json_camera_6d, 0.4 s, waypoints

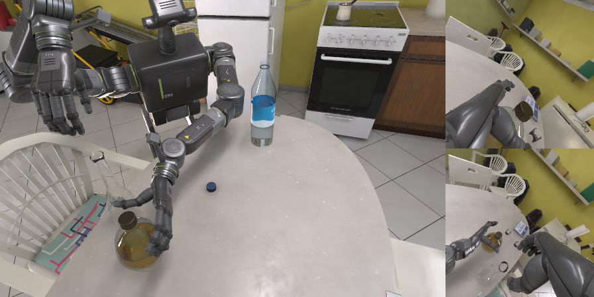R -299 -65 550, 6 75 66, 11 65 -75, 62, tips 15 9 124, 21 85 126, 4 87 125, -12 85 122, -28 88 109. L -208 175 567, -71 62 -33, -67 -45 59, 96, tips 15 33 109, 21 -127 110, 4 -127 111, -13 -128 107, -30 -123 86. Camera 1376, -7 -76 -65
{"right": {"position": [-0.299, -0.065, 0.550], "rotation": [0.992, -0.122, 0.044, 0.113, 0.649, -0.752], "gripper": 0.062, "thumb": [0.015, 0.009, 0.124], "index": [0.021, 0.085, 0.126], "middle": [0.004, 0.087, 0.125], "ring": [-0.012, 0.085, 0.122], "little": [-0.028, 0.088, 0.109]}, "left": {"position": [-0.208, 0.175, 0.567], "rotation": [-0.215, -0.640, -0.737, -0.672, -0.451, 0.588], "gripper": 0.096, "thumb": [0.015, 0.033, 0.109], "index": [0.021, -0.127, 0.110], "middle": [0.004, -0.127, 0.111], "ring": [-0.013, -0.128, 0.107], "little": [-0.030, -0.123, 0.086]}}

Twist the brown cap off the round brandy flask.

{"right": {"position": [-0.262, 0.007, 0.539], "rotation": [0.956, 0.141, -0.256, -0.285, 0.642, -0.712], "gripper": 0.054, "thumb": [0.015, 0.012, 0.124], "index": [0.021, 0.082, 0.126], "middle": [0.004, 0.082, 0.125], "ring": [-0.012, 0.083, 0.122], "little": [-0.027, 0.085, 0.109]}, "left": {"position": [-0.204, 0.218, 0.615], "rotation": [-0.214, -0.641, -0.737, -0.672, -0.451, 0.588], "gripper": 0.096, "thumb": [0.015, 0.033, 0.109], "index": [0.021, -0.125, 0.112], "middle": [0.004, -0.126, 0.112], "ring": [-0.013, -0.126, 0.109], "little": [-0.029, -0.121, 0.088]}}
